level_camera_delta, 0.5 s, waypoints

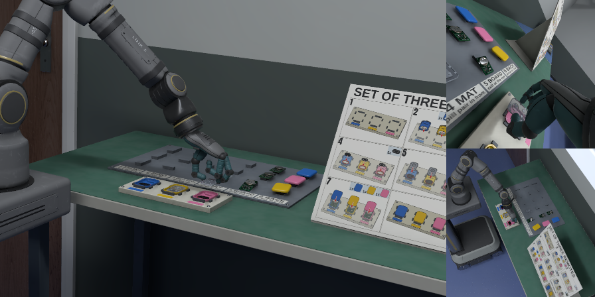R 1 470 1515, 0 100 0, 90 0 -43, 14, tips 14 20 91, 14 57 92, 6 37 55. Base. Camera 503, 1 25 97, 100 -6 0

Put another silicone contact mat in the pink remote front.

R492508480500503500486t500504498i501494498m500500500 B500500500
